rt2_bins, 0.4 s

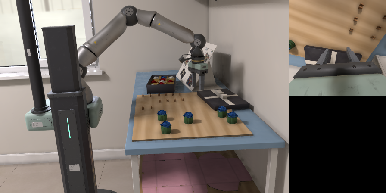R 92 -604 96, 0 0 -100, 93 37 0, 58. Camera -1297 -344 475, 96 1 -29, -1 -100 -6

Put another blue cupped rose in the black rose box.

0 41 101 123 127 128 77 120
